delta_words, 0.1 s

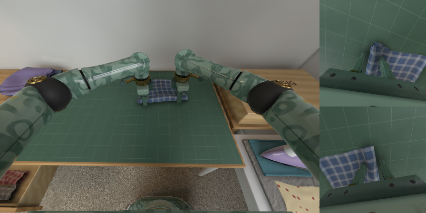R 97 460 428, 0 100 0, 10 0 -100, 40. L -76 462 410, 0 100 0, -10 0 100, 40. Base. Head 0 52. Camera 1283, 0 78 62, 100 0 0

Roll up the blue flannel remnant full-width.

R down 11 tipaway 0 L down 11 near 1 tipaway 0 E500500
